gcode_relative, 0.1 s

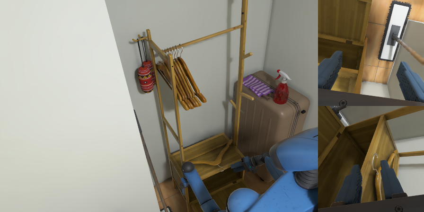R 579 -129 493, 40 81 -44, 29 34 90, 34. L 568 215 523, 0 0 -100, 0 100 0, 94. Camera -300 597 2052, 73 -23 -65, -40 -91 -13

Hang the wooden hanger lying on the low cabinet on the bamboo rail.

T1 G91 G1 X4.2 Y0.0 Z-4.9 A3.5 B-0.6 C-1.4 S26.9
